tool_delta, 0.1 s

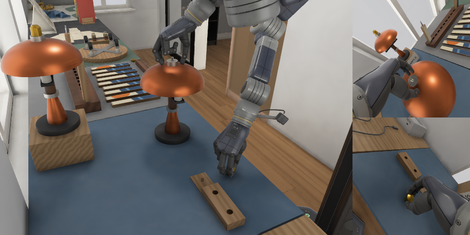R 165 550 633, 0 100 0, -66 0 -75, 17, tips 15 30 124, 24 61 126, 6 63 124, -10 41 57, -21 41 52. L -11 287 841, -3 100 1, 100 3 1, 48, tips 15 -15 124, 24 -78 126, 6 -78 126, -10 -39 64, -21 -39 57. Base. Camera 1348, 0 51 86, 100 0 0

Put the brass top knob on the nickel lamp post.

R500500496500500500485t502520493i498488496m500491496r499501499l500500500 L501500496t500500500i500500500m500500500r500499501l500500501 B500500500
